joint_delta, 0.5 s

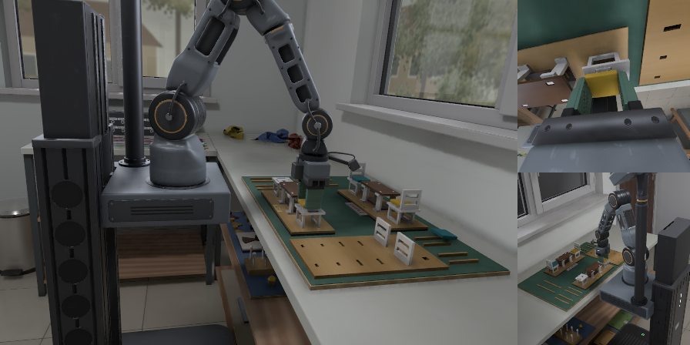R joints 20 20 132 0 28 -19, 372 -113 85, 0 0 -100, 0 -100 0, 44. Torso joints 465. Base. Camera 49 -905 372, 23 94 -26, 97 -22 6

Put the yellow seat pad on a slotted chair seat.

R501521499500480499495 B500500500
